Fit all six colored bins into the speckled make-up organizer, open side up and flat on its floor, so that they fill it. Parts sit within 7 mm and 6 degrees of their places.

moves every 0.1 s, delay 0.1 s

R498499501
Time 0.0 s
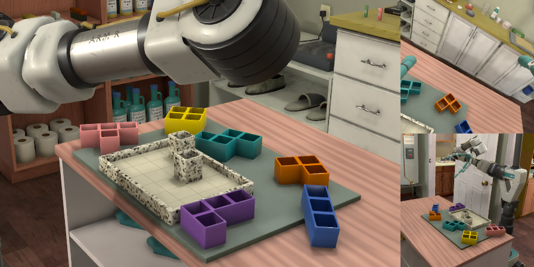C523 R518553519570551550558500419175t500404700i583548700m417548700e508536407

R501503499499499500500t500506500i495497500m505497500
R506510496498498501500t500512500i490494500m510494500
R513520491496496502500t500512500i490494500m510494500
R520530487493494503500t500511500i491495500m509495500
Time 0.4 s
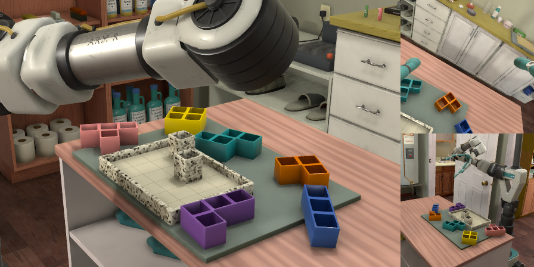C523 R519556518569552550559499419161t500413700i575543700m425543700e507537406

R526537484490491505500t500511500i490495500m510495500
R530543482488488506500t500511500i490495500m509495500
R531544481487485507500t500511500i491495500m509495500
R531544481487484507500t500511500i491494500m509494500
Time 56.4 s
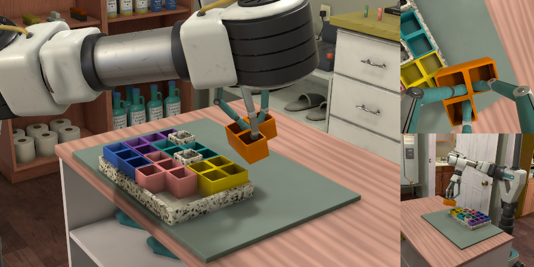C523 R524614524524595517592483466007t500496698i511506699m489506699e517543423

R484499495493476500500
R484499495493476500500
R484498495493477500500
R485498494493477500500
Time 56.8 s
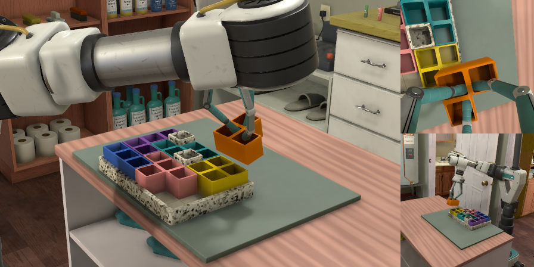C523 R519615522520597515598481494007t500496698i511506699m489506699e517544423

R485498495493477500500e499498498
R485499494493476501500
R484499494493476501500
R484499494493476502500
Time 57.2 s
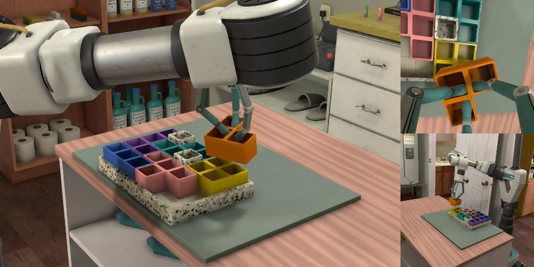C523 R515615520517598513597481518007t500496698i511506699m489506699e517543423

R484499495493476502500
R484499495494476502500t500518492i469484484m531482484
R483499495494476502500
R482500494495477502500
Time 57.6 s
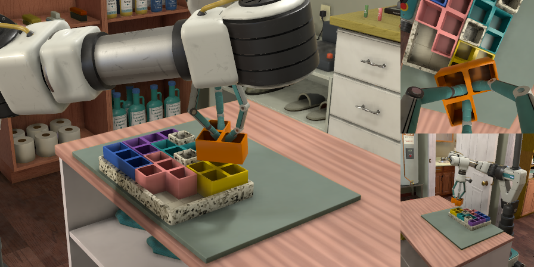C523 R509615517511599509587486548007t500496698i511506699m489506699e517543424

R482500494495477502500
R482501494495476502500e500501498
R482501493495476502500e500501498
R481501493496476503500e499501498
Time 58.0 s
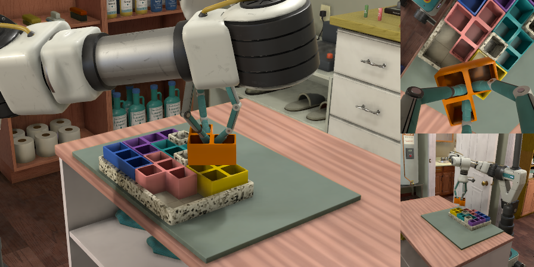C523 R504615515507600506571491570007t500496698i511506699m488506699e518544425

R480502492496476503500
R479503492497476502500
R478505492497476502500
R478507492498477502500
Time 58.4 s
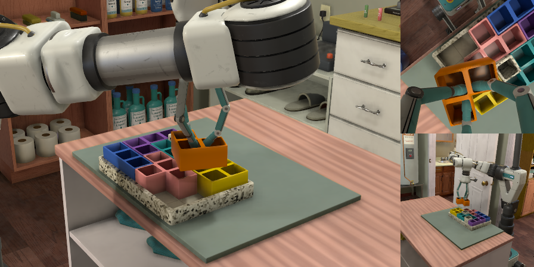C523 R497617512503600503549496587007t500496698i511506699m488506699e518544425

R480509493498479502500
R483511494498481501500
R487511496499484501500
R491511497499488501500
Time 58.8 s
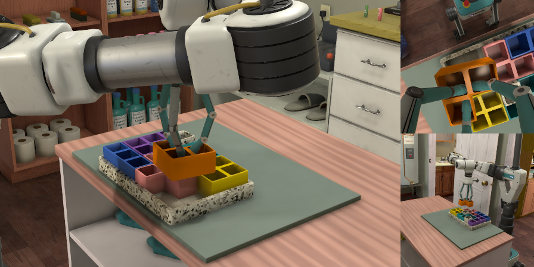C523 R491620510500600501527499596007t500496698i511506699m488506699e518546425

R494508499499492501500
R497505499
hold
hold
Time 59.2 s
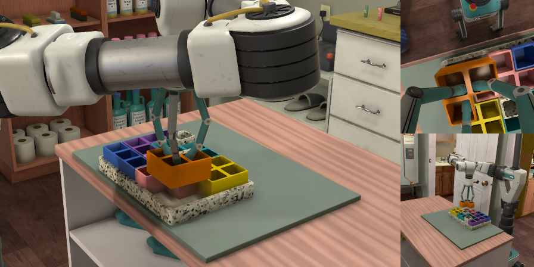C523 R489623509499600500518500598007t500496698i511506699m488506699e519548426

hold
R498499499502499498500
R497501499504497497500
R497503498e496502487
R497506499e497501491
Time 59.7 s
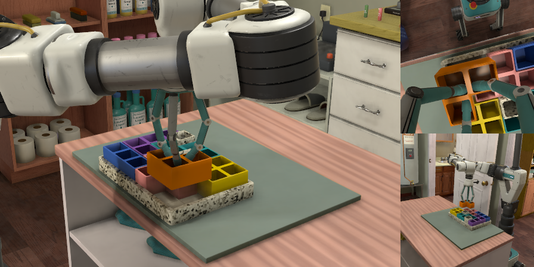C523 R490624509501600502516498599007t500496698i511506699m488506699e519548425

R499509500
R499512501t499518493i469483484m532483484
R498514502
R499515504
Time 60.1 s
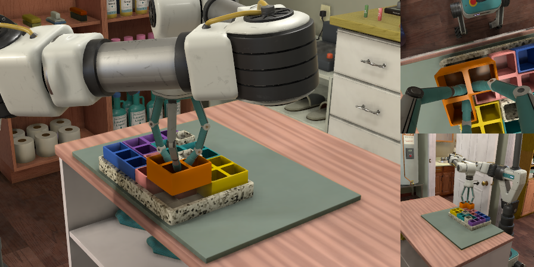C523 R489626509502600503515496599007t500496698i511506699m488506699e518549424

R499516504
R499516502
R498515501
R498513500t500514495i476488489m524487489
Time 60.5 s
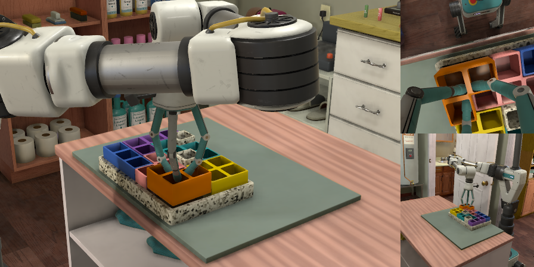C523 R489632509502600503515497599007t500496698i511506699m489505699e519551425

R498510500t500505498i492496497m509496497
R499507500t500499500i501500500m499500500
R499504500t500499500i501501500m499501500
Rt500498500i501501500m499501500
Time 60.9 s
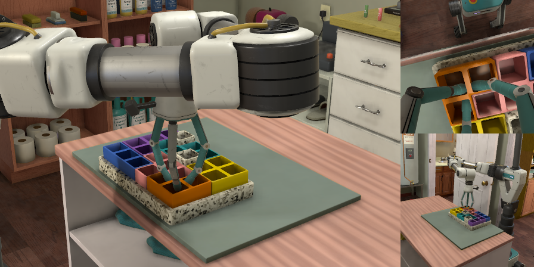C523 R489636509502600503515496599009t500494699i513506699m488506699e520553425

Rt500498500i501501500m499501500
Rt500492500i505503500m495503500
Rt500487500i507505500m493505500
Rt500490501i507505501m495504500
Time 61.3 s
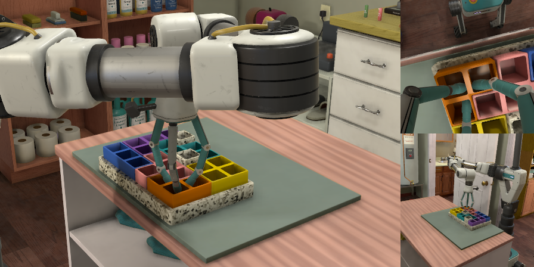C523 R490637509502600503515496599015t500491699i515507699m485507699e520554425

R498499500i501502501m500501500
Ri498499500m503499500
R498498500i496498500
R498493500
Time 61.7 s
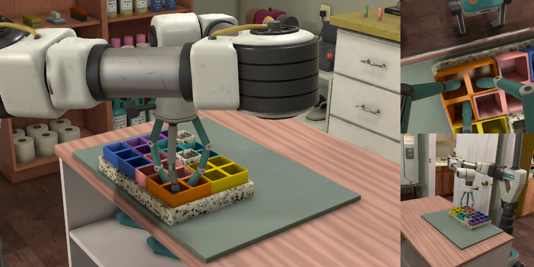C523 R489637509502600503515496599030t500481700i520512700m481511699e520554425

R498485499
R499473498501500499500t500494500i505503500m495503500
R499460499502500497500t500489500i510505500m490506500
R501449502505500494500t500484500i514508500m486508500
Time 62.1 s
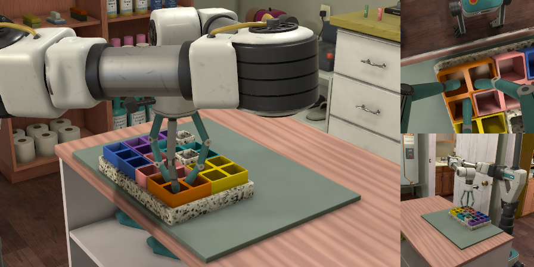C523 R489633509502600504515496599028t500479700i518510700m483510699e519552424

R503442505508500490500t500483500i515509500m485509500e489473486
R508444510511500487500t500483500i515509500m485509500
R514452516513500484500t500485500i514508500m486508500
R520464521513500484500
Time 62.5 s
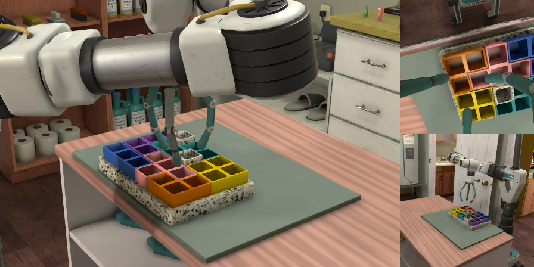C523 R491618510509599510514489598064t500461700i533519700m467519700e516544421

R524476524512500485500
R524484524510500488500
R521490521507500491500
R515493516505500495500
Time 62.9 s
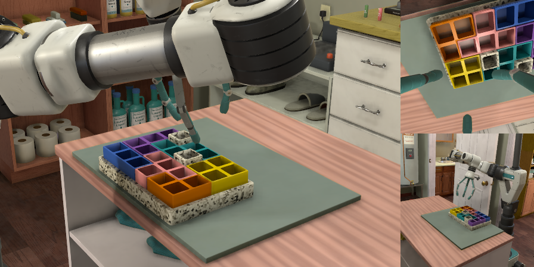C523 R499607518526594524511473596089t500449700i544526700m456526700e515541420

hold
hold
hold
R498499501500500499500
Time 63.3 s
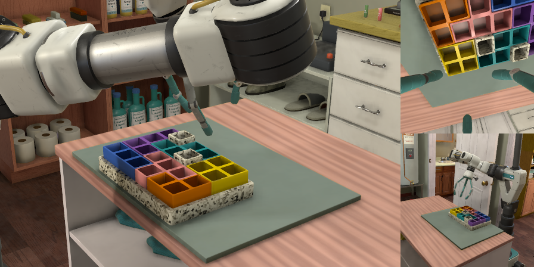C523 R505605523531591529509467594090t500449700i544526700m456526700e516541421

hold
hold
R499499500
hold
hold
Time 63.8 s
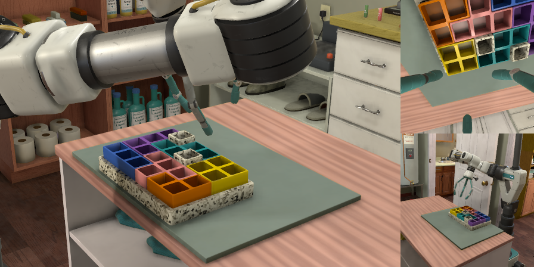C523 R505605523532590529509467594090t500449700i544526700m456526700e516541421

hold
hold
hold
hold
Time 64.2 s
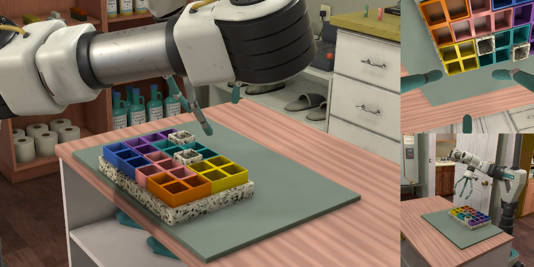C523 R505605523532590529509467594090t500449700i544526700m456526700e516541421

hold
hold
hold
hold
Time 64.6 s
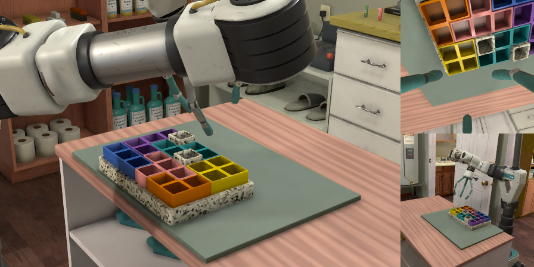C523 R505605523532590529509467594090t500449700i544526700m456526700e516541421

done
